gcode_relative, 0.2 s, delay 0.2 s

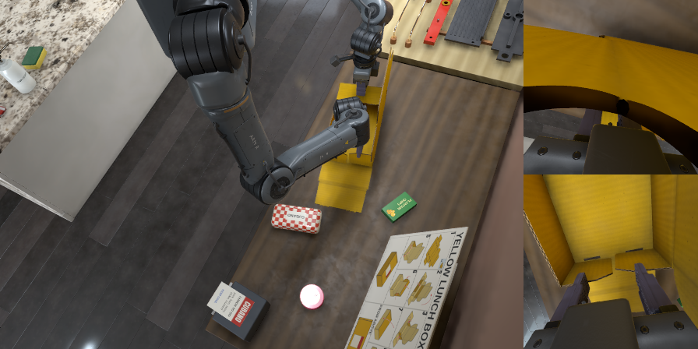R 284 -87 885, -1 0 -100, 96 -26 -1, 66. L 347 133 904, -1 -3 -100, -25 -97 3, 25. Base. Camera 230 -734 2015, -17 45 -88, 98 3 -17

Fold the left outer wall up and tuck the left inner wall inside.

T1 G91 G1 X0.0 Y0.0 Z0.0 A0.0 B0.0 C0.0 S65.7
T2 G91 G1 X1.4 Y3.9 Z0.6 A0.0 B0.0 C0.0 S50.3
